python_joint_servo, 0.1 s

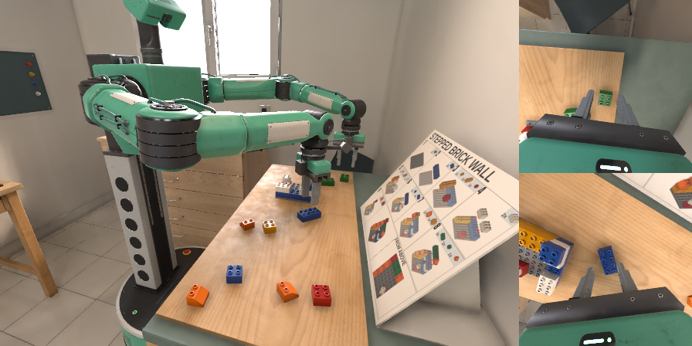R joints 86 32 -91 90 -94 86 22, 638 -145 75, 0 0 -100, 58 -81 0, 44. L joints 92 26 -102 65 97 -80 -58, 742 190 73, 0 -1 -100, 99 -12 0, 44. Torso joints 627. Base. Camera 689 -795 406, -28 89 -37, 96 30 -1
right.servo_j([1.493, 0.563, -1.589, 1.566, -1.638, 1.505, 0.387])
right.gripper.move(0.044)
left.servo_j([1.604, 0.446, -1.788, 1.134, 1.688, -1.392, -1.013])
left.gripper.move(0.044)
torso.move(0.627)
base.move(0.000, 0.000, 0.000)

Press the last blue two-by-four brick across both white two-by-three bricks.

right.servo_j([1.476, 0.573, -1.599, 1.560, -1.651, 1.486, 0.289])
